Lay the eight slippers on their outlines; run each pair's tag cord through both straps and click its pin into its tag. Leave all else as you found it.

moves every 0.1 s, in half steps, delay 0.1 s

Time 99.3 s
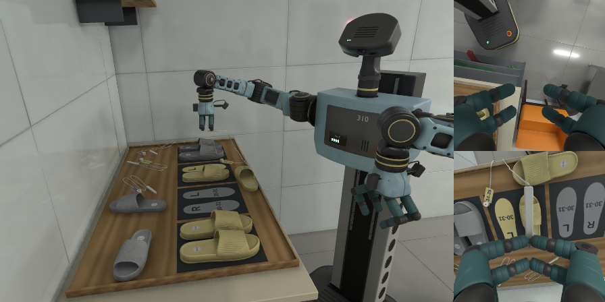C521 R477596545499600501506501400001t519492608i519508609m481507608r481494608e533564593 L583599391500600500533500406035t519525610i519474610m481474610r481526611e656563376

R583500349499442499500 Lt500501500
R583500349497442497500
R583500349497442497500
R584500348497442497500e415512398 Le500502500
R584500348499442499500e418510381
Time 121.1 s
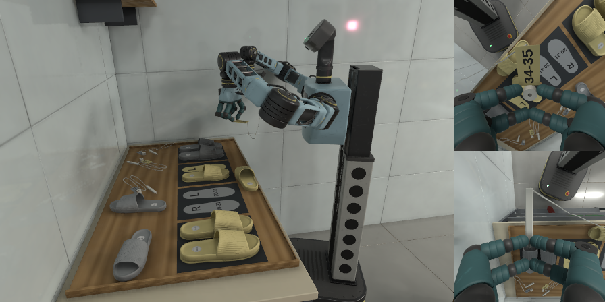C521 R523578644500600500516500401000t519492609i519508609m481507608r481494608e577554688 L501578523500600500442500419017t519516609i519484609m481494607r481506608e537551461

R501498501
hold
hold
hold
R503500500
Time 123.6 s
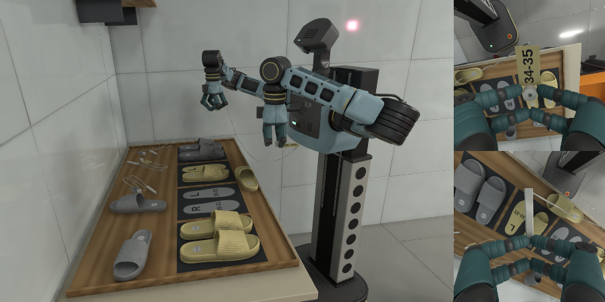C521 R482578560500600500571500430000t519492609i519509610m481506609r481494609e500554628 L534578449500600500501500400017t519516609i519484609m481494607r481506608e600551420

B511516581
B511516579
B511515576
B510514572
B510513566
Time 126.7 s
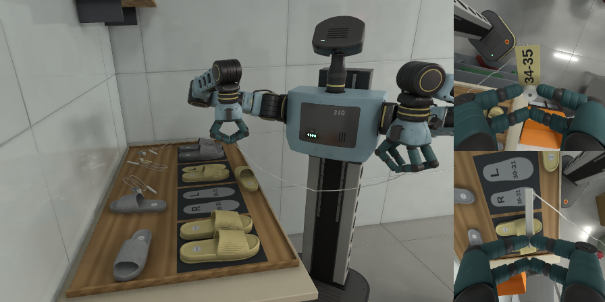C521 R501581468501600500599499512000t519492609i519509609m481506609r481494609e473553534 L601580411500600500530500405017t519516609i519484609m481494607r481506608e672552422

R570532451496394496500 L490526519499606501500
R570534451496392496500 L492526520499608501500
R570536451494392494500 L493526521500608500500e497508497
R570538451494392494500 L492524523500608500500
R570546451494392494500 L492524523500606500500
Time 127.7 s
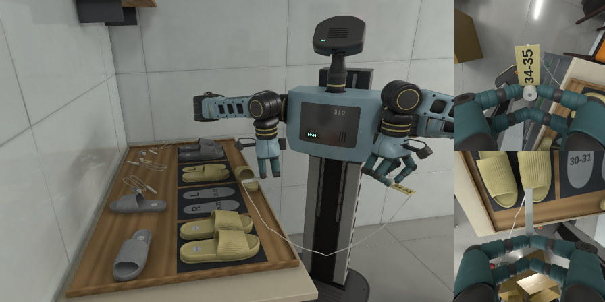C521 R529603447507600502496499600000t519492609i519509609m481506609r481494609e481561507 L597591419500600500406499467017t519516609i519484609m481494607r481506608e671557420

R508630474 L498524534499608499500
R507614465 L499526535500608500500
R507596456 L502526538500606500500e503510500
R508582452 L503526537500606500500e504506501
R507568456 L505526538500606500500
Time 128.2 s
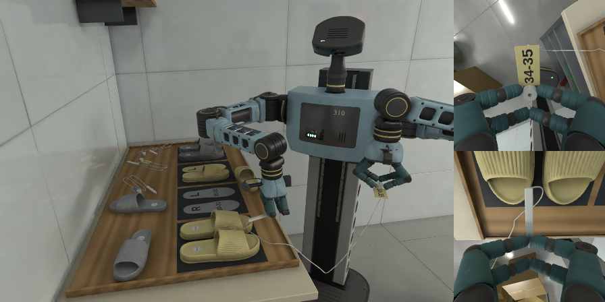C521 R533629440508600503484499599000t519492609i519509609m481506609r481494609e484572501 L597597425500600499410500543017t519516609i519484609m481494607r481506608e671560420

R504556465 L503524540500608500500
R500536477 L503524540500604500500
L503522537499598499500
L503518531499580499500
L502512524500558500500
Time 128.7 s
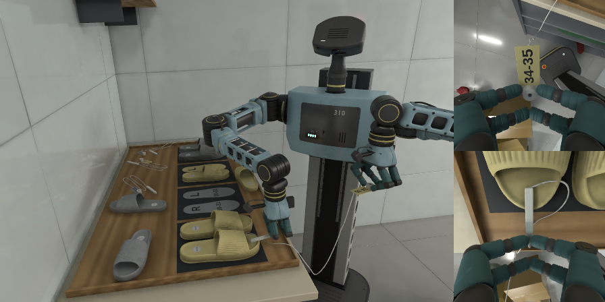C521 R534639433508600502484499599000t519492609i519509609m481506609r481494609e489577496 L597602432499600499458501591017t519516609i519484609m481494607r481506608e671563420

L500508514500534500500
hold
hold
hold
hold
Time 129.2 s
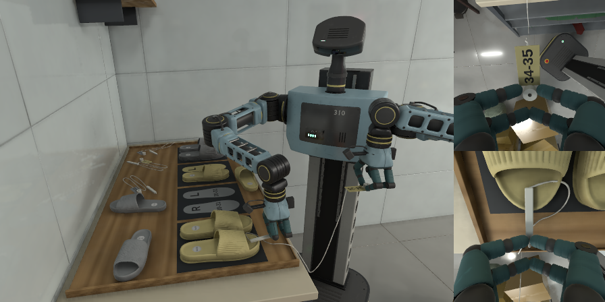C521 R534640433508600502485500599000t519492609i519509609m481506609r481494609e488577496 L598605436499600498491502600017t519516609i519484609m481494607r481506608e671564420

hold
hold
L499498504
hold
hold
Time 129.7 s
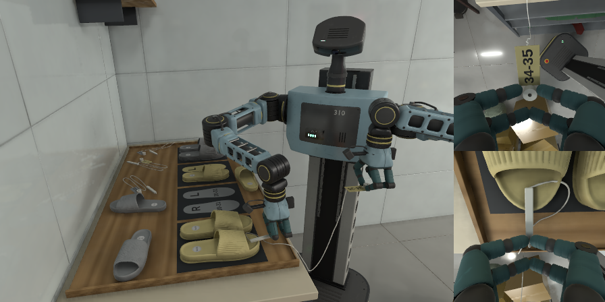C521 R534640433508600502485500599000t519492609i519509609m481506609r481494609e488577496 L598604436499600498491501600017t519516609i519484609m481494607r481506608e671564420

hold
hold
hold
hold
hold
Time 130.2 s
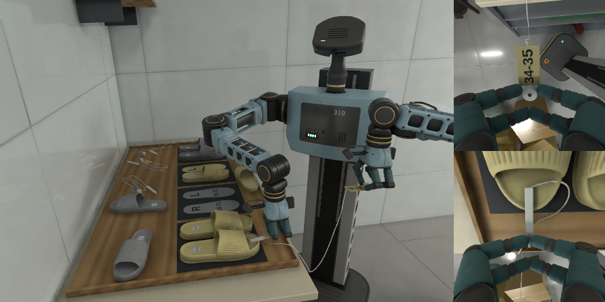C521 R534640433508600502485500599000t519492609i519509609m481506609r481494609e488577496 L597604436499600498491502600017t519516609i519484609m481494607r481506608e671564420

R482500499
R465502493497496500500
R445504491497494500500
R438504489499490501500
R442506491500490503500
R452508495499490507500
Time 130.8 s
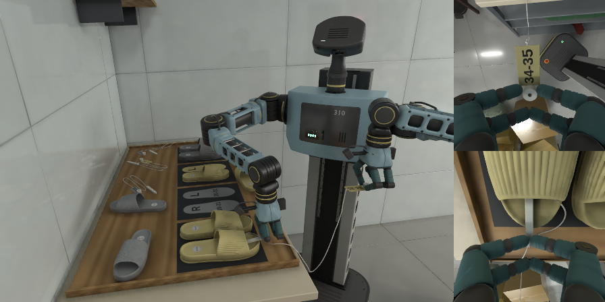C521 R528640431508600501482500598000t519492609i519509609m481506609r481494609e487577498 L597604436499600498491502600017t519516609i519484609m481494607r481506608e671564420

R467510496497492511500
R480512500496494516500
R492508500496496513500
hold
hold
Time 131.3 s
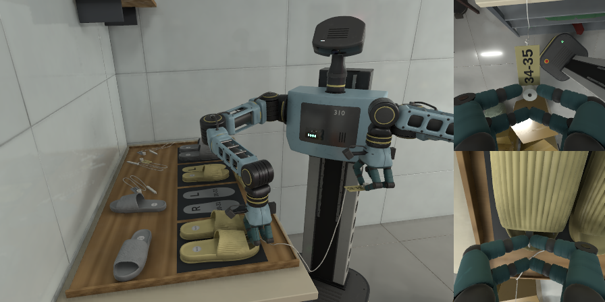C521 R519642430501600500476500597000t519492609i519509609m481506609r481494609e486577499 L597604436499600498491502600017t519516609i519484609m481494607r481506608e671564420

R500500503
hold
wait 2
Rt500502499i500496497m500498498r500502498
Rt500501500i500499499m500499500r500501500
Rt500499500i500501500m500501500r500499500
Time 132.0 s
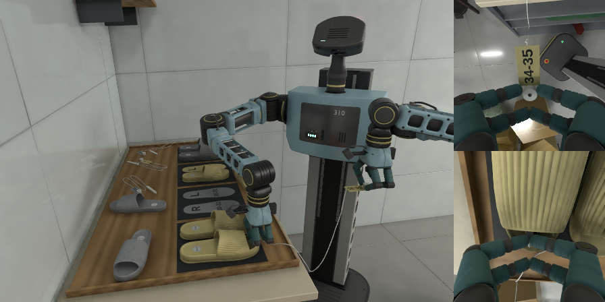C521 R519643430499600499476500597000t519492609i519509609m481506608r481494609e486577499 L597604436499600498491502600017t519516609i519484609m481494607r481506608e671564420

Rt500497500i500504500m500503500r500497500
Rt500494500i500506500m500505500r500495500
Rt500493500i500507500m500508500r500492500
Rr500493500
hold
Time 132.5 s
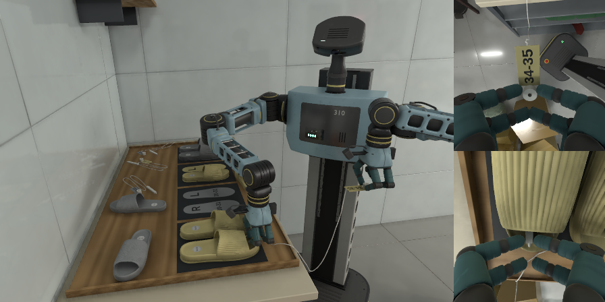C521 R519643430499600499476500597012t519486610i519514609m481512609r481488609e486577499 L597604436499600498491502600017t519516609i519484609m481494607r481506608e671564420

Ri500501500
hold
Rr500499500
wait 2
R500472503 L477512500501502499500
R497442503 L452526501500502497500
R486402500 L415544498501500496500e408508466
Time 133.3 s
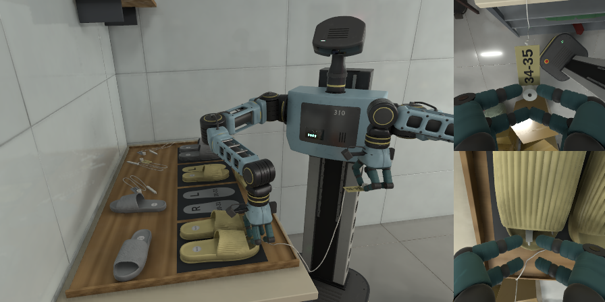C521 R519641430499600499476500597016t519484609i519516609m481516609r481484609e486577499 L596605436500600499491501600017t519516609i519484609m481494607r481506608e670564419

R465380496500502500500 L390560499500500494500
R425392491500504500500 L371570497500500494500
R385420486501506499500 L364576499500500494500
R357452481501506499500 L361576499500500494500
R343470481500508500500 L361576499
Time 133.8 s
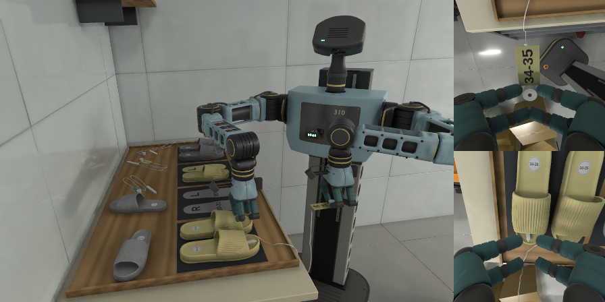C521 R506621428500600499478501598016t519484609i519516609m481516609r481484609e484568501 L572618435505600500491500600017t519516609i519484609m481494607r481506608e645567413

R343482481501508501500 L367574499500500497500
R350484482501508501500 L378570499499500499500
R375488485 L401564498499500499500
R408490488499506501500 L425558497
R448494494 L446550495
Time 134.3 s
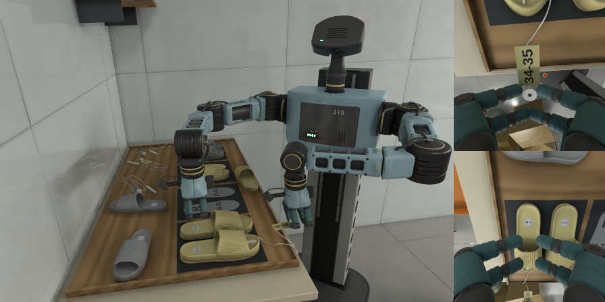C521 R475617424501600501483499599016t519484609i519516609m481516609r481484609e485566500 L546633434509600501491500600017t519516609i519484609m481494607r481506608e618574417

L460544495
L476530496
R501500501
hold
hold
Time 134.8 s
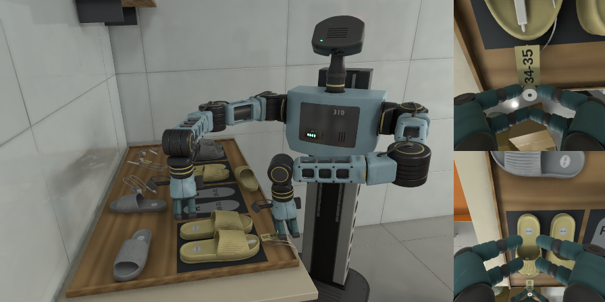C521 R470617423500600500484500599016t519484609i519516609m481516609r481484609e486565498 L539640433509600500491500600017t519516609i519484609m481494607r481506608e610577421

hold
hold
hold
R504498501 L503498500
R506498500
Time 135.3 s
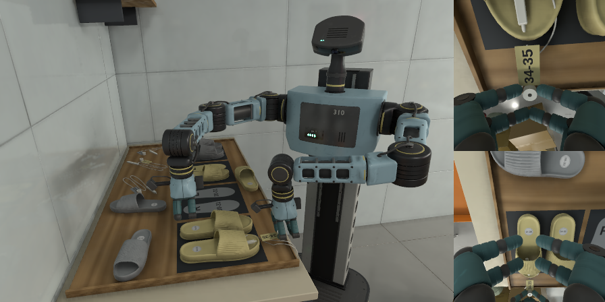C521 R470617423500600500485500599016t519484609i519516609m481516609r481484609e486565498 L539641433508600500491501600017t519516609i519484609m481494607r481506608e610577421

hold
R504498501
hold
hold
hold
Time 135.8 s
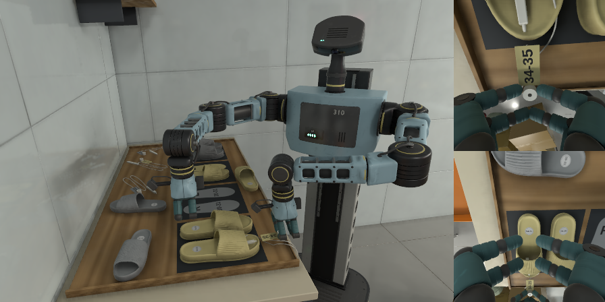C521 R470617423500600500484500599016t519484609i519516609m481516609r481484609e486565498 L539640433508600500491501600017t519516609i519484609m481494607r481506608e610577421

hold
hold
hold
hold
hold
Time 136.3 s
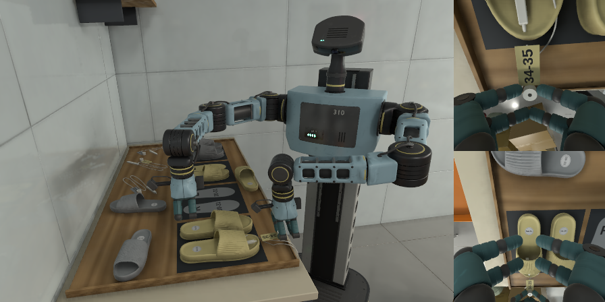C521 R470617423500600500484500599016t519484609i519516609m481516609r481484609e486565498 L539640433508600500491501600017t519516609i519484609m481494607r481506608e610577421

hold
hold
hold
hold
hold
